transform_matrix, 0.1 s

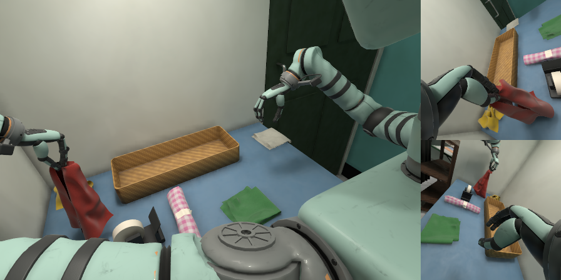R 490 -102 1022, -18 23 -96, 42 90 14, 30, tips 13 18 104, 18 60 105, 3 60 105. L 537 476 1053, -1 0 -100, -67 74 0, 0, tips 13 -28 104, 18 -39 104, 4 -41 104. Base. Camera -2 298 1370, 77 -31 -56, -42 -90 -8
right matrix: -0.891 0.416 -0.182 0.490 0.373 0.899 0.230 -0.102 0.259 0.137 -0.956 1.022; gripper: 0.030; thumb: 0.013 0.018 0.104; index: 0.018 0.060 0.105; middle: 0.003 0.060 0.105
left matrix: -0.744 -0.668 -0.005 0.537 -0.668 0.744 0.002 0.476 0.003 0.005 -1.000 1.053; gripper: 0.000; thumb: 0.013 -0.028 0.104; index: 0.018 -0.039 0.104; middle: 0.004 -0.041 0.104
base: 0.000 0.000 0.000

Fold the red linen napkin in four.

right matrix: -0.891 0.416 -0.181 0.490 0.373 0.899 0.230 -0.102 0.259 0.137 -0.956 1.022; thumb: 0.013 0.018 0.105; index: 0.018 0.061 0.105; middle: 0.003 0.061 0.105
left matrix: -0.743 -0.670 -0.005 0.537 -0.670 0.743 0.002 0.476 0.003 0.005 -1.000 1.053; thumb: 0.015 -0.050 0.096; index: 0.016 -0.027 0.098; middle: 0.004 -0.036 0.102
